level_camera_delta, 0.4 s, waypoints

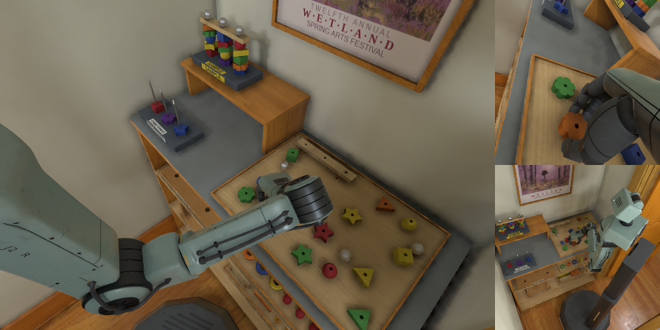R 60 629 372, 0 100 0, -23 0 97, 37, tips 20 28 148, 32 85 150, 7 83 150, -13 48 74. Base. Camera 678, 0 76 64, 100 0 0

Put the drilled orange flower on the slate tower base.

R449459560500513501485t501519495i497489498m500489497r500501496 B500500500
